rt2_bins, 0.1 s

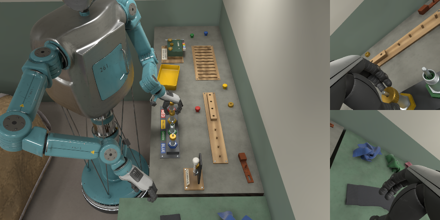R 509 -360 202, 0 0 -100, 100 0 0, 42, tips 15 18 124, 24 75 126, 7 76 125. L 353 136 94, 0 0 -100, -74 -67 0, 33, tips 15 -23 124, 24 -70 125, 6 -70 126. Base. Camera 843 -773 1139, -36 61 -71, 87 50 -1

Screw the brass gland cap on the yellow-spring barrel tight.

0 128 128 128 128 128 128 143 128 128 128 128 128 128 128 128 128 128 128 128 128 128 127 185 128 124 128 128 131 128 128 132 128 128 128 128
